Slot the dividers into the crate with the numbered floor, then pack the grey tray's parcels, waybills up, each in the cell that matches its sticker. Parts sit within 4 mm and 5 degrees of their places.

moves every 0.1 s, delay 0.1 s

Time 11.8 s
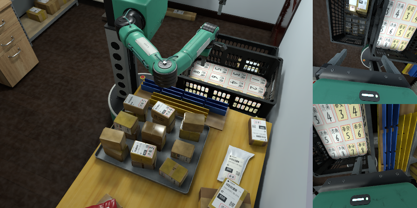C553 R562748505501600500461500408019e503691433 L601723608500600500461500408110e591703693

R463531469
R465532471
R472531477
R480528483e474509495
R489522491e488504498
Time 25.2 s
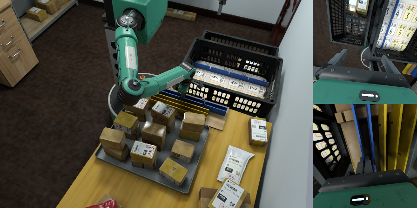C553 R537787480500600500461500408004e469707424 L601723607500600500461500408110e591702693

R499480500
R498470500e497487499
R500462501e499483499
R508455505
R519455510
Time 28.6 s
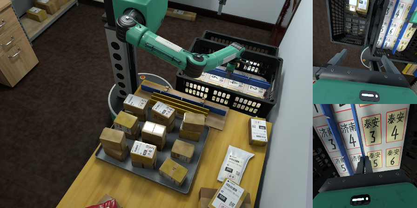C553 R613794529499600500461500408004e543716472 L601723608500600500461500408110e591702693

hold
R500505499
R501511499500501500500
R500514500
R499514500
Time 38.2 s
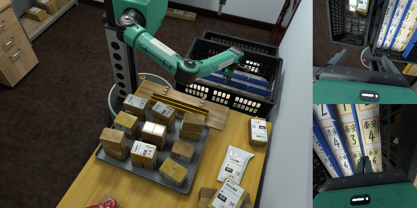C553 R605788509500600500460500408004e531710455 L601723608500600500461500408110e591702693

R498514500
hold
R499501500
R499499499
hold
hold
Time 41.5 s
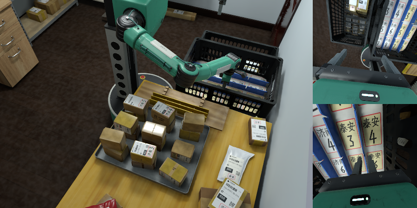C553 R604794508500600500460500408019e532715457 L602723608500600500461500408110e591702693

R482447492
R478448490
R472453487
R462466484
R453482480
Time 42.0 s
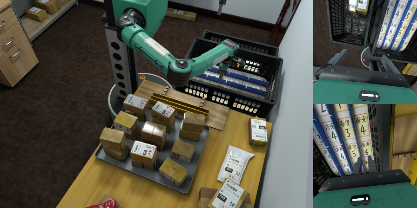C553 R591767503501600500460500408019e522700445 L601723608500600500461500408110e591702693

R447493477
R445498477
R445500478e452497476
R445500478
R445499477
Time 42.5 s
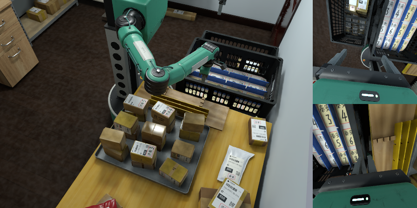C553 R562764491501600500460500408019e497697430 L601722607500600500461500408110e591702693

R445500477
R447501477
R448502477
R456508477
R470516478500499501500
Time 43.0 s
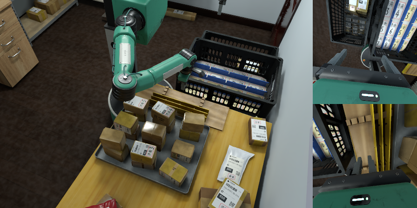C553 R533765478501600500460500408019e463698423 L601722607500600500461500408110e591702693

R483518482
R492515487
R496509493
R498503497 L499499501
hold
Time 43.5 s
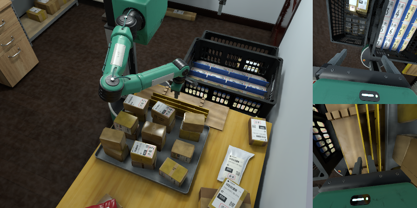C553 R527773471500600500461500408019e449700423 L601723607500600500461500408110e591702693

hold
hold
R500508500500501500500
R501518498
R501525498
R500527499
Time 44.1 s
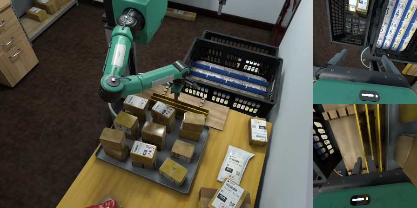C553 R527777470500600500460500408019e450701423 L601722607500600500461500408110e591702693

R499523500
R499516500e507503500
R499508500e504498499
R500502500e502498499
Re502502500
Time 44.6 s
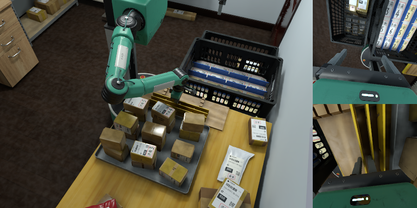C553 R527787470500600500460500408019e452703423 L601722607500600500461500408110e591703693

hold
hold
hold
R499502500501500500481
hold
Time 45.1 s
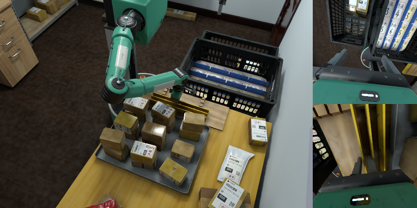C553 R527787470500600500460499408019e452704423 L601722607500600500461500408110e591703692

hold
R499501500
hold
R499495500
R499486500
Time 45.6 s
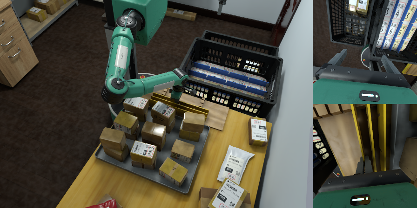C553 R527787470500600500460500408004e452704423 L601722607500600500461500408110e591703692

R499473500
R499462501
R505455504499503500500
R515451508499507500500
R531462514500512501500e539487499
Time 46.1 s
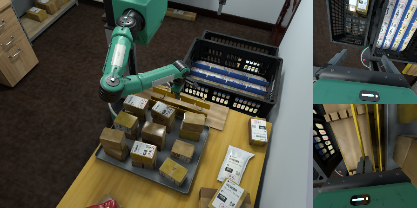C553 R528772470500600500458500409004e450700423 L601722607500600500461500408110e591703692

R547481521500517501500e560490500
R556494525499521500500e570495505
R557499526499522499500e567499510
R556499525500521499500e565499516
R555498525500521499500e562500520
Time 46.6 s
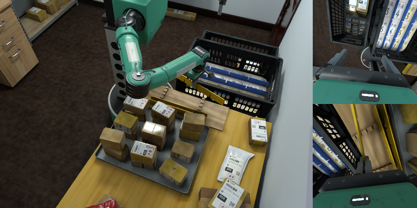C553 R557761482499600499428499430004e487696427 L602723607500600500461500408110e591703692

R556498525500522499500e558502523
R557500525500522499500e556501527
R557500525500522499500
R557499525500522498500
R557499524500522498500
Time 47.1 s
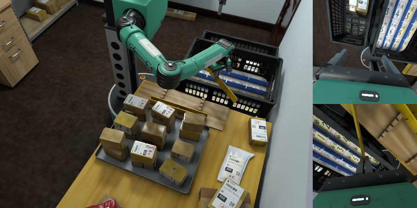C553 R585761495499600500407499462004e513696439 L602722607500600500461500408110e591703692

R557499524500522499500
R556499524499522499500
R556499524499522499500
R557499524500521499500
R557499523500521498500
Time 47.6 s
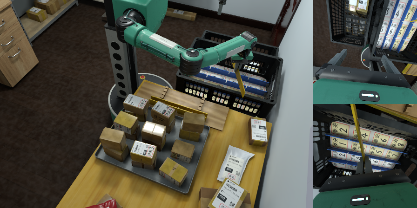C553 R618760509499600500400499504004e538697462 L602723608500600500461500408110e591703692

R552504521499520498500
R544513518499517499500
R534524513500514499500
R518541506
R504554499499502498500
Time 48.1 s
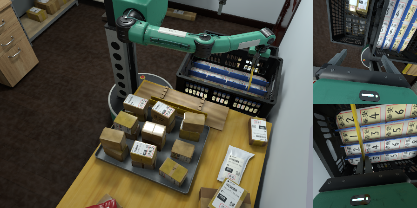C553 R644766521499600501407498538004e555703496 L602723608500600500461500408110e591703692

R498552496
R498542497
R498528499
R497517500
R497507499
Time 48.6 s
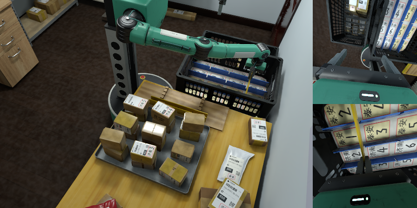C553 R646790521500600500408500540004e555716505 L602723608500600500461500408110e591703692

hold
hold
hold
hold
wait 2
R496498498
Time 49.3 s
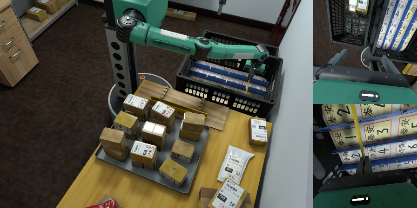C553 R646792521500600500408500539004e555718506 L601723608500600500461500408110e591703692

hold
hold
hold
hold
R496499499 B501501500
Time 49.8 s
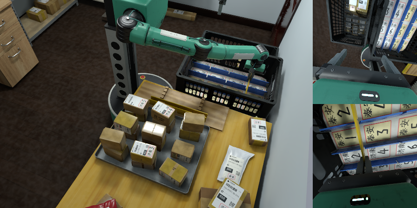C553 R646792520500600500408500540004e555717505 L601723608500600500461500408110e591703692

R493499498 B502503500
R491499496 B505506500
R490499495 B506508500
R491499496 B506508500
R491498496 B505506500
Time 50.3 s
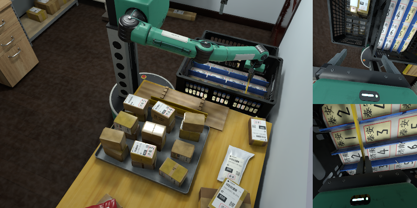C553 R645793520500600500408500540004e556717499 L605723609500600500461500408110e594703694

R493497497 B503503500
hold
hold
hold
hold
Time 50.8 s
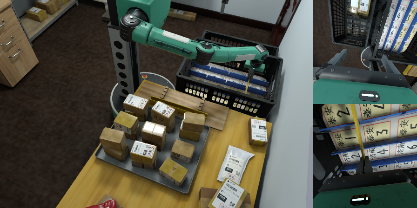C553 R645792520500600500408500540004e557716496 L606722610500600500461500408110e596703695

hold
hold
hold
R498505500
R499512500
R499516500500501499500
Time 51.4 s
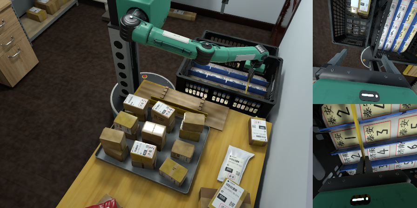C553 R645794520500600500408500540004e557718498 L606722610500600500461500408110e596703695

R499517500
R499516500
R498516499
R498516499
R498516500
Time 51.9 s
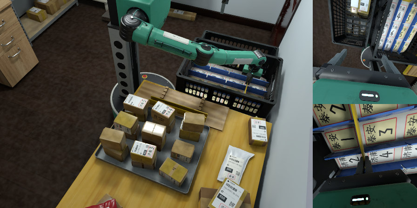C553 R645803520501600500409501540004e557723501 L606723610500600500461500408110e596703695

R498514500
R498510500
R498505500
hold
R498500499
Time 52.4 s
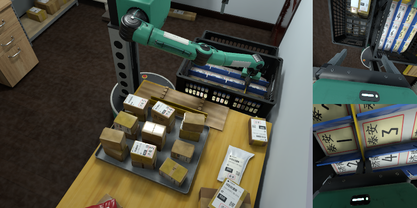C553 R646810520501600500408501540004e557727506 L606722610500600500461500408110e596703695

hold
hold
R498500499500500500515
hold
hold
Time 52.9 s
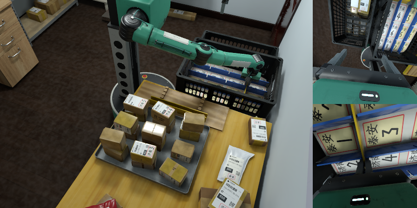C553 R646810520501600500409501540011e557727507 L606723610500600500461500408110e596703695

hold
R497493500
R497484500
R496474498
R494467497500499500500
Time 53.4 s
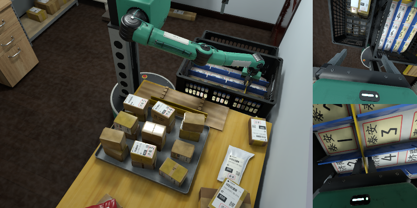C553 R646808520501600500409501540019e557725504 L606723610500600500461500408110e596703695

R486462493500497500500
R473459488501494500500
R464457483501492500500
R460455481500492500500
R459455481500491501500
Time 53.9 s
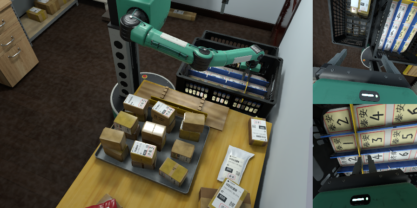C553 R635787515502600500405502533019e551712479 L606723610500600500461500408110e596703695

R459456481501490501500
R456463480501488501500
R450474477500483501500
R445485476500479501500
R443493476500477501500
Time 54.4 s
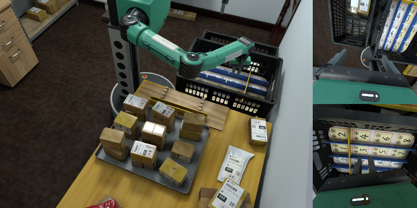C553 R608766503502600500400502506019e528698449 L606723610500600500461500408110e595703695

R441498476500475501500
R441499476500475501500
R441500476500475501500e451497473
R442500476500474501500e449497476
R442499476501474501500e444499478
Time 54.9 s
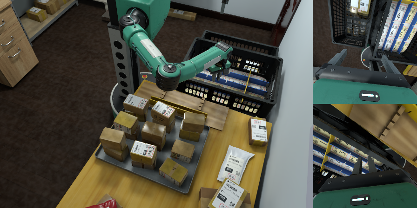C553 R580765492502600500406501465019e506697435 L606722610500600500461500408110e595703695

R442500476501475502500
R442500476500475501500
R442500476500475501500
R442500476500475501500
R443501475500475501500
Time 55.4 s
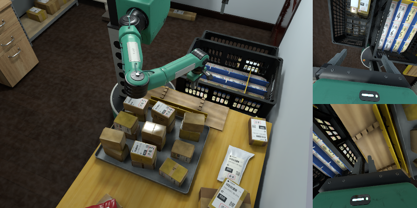C553 R548764479501600501434501425019e472697425 L606722610500600500461500408110e596703695

R451507475500480501500
R465516476500487501500
R479519479500493500500
R490516485
R495510492
